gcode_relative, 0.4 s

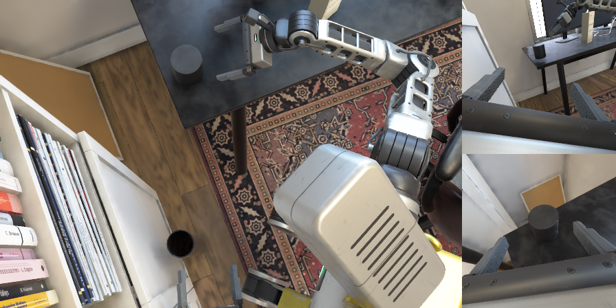R 466 -365 903, 77 33 -55, 42 -91 3, 110. L 302 114 892, 47 -88 -7, -82 -40 -41, 110. Camera 281 57 1958, 7 -19 -98, -93 -37 1

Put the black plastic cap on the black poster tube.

T1 G91 G1 X25.4 Y11.6 Z-19.6 A-3.1 B10.4 C-10.3 S110.0
